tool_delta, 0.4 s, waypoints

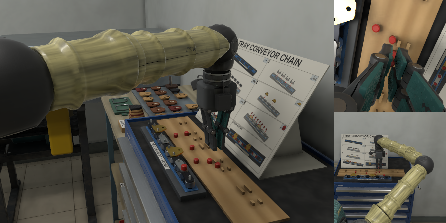R 111 359 757, 1 100 0, 96 -1 28, 7. Camera 1400, 0 35 94, 100 1 0

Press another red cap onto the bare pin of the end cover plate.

R495424495501500499493
